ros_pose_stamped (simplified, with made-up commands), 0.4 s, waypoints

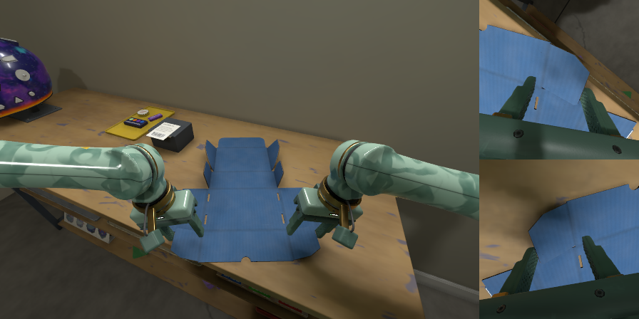R 445 -150 43, 4 20 -98, -1 98 20, 62. L 441 125 39, 4 -20 -98, -2 98 -21, 62. Base. Head 0 40. Camera 209 0 453, 76 0 -64, 0 -100 0
right_pose: {position: {x: 0.4447, y: -0.1502, z: 0.0425}, orientation: {x: -0.004, y: 0.995, z: 0.103, w: 0.019}}
right_gripper: {position: 0.0619}
left_pose: {position: {x: 0.4405, y: 0.1252, z: 0.0392}, orientation: {x: -0.010, y: 0.994, z: -0.103, w: 0.020}}
left_gripper: {position: 0.0623}
base: {forward: 0.0000, left: 0.0000, turn_left: 0.000}
head: {pan: 0.001, tilt: 0.700}

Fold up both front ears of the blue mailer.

right_pose: {position: {x: 0.4439, y: -0.1278, z: 0.0706}, orientation: {x: -0.002, y: 0.983, z: 0.185, w: 0.015}}
right_gripper: {position: 0.0478}
left_pose: {position: {x: 0.4406, y: 0.1029, z: 0.0682}, orientation: {x: -0.012, y: 0.982, z: -0.186, w: 0.018}}
left_gripper: {position: 0.0478}
base: {forward: 0.0000, left: -0.0002, turn_left: 0.000}
head: {pan: -0.002, tilt: 0.700}
